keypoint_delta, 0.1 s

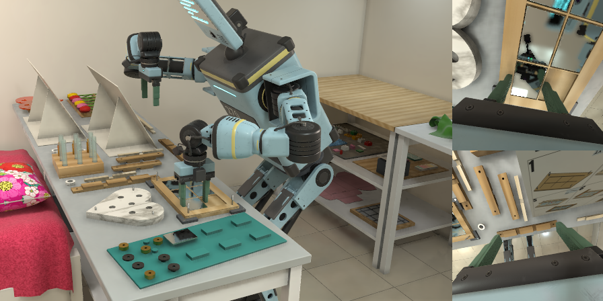R -263 514 1963, 0 100 0, -46 0 89, 110. L -74 698 1492, 0 100 0, 89 0 45, 62. Base. Camera 727, 1 34 94, 100 -3 0

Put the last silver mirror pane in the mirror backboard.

L500491500 B500500500
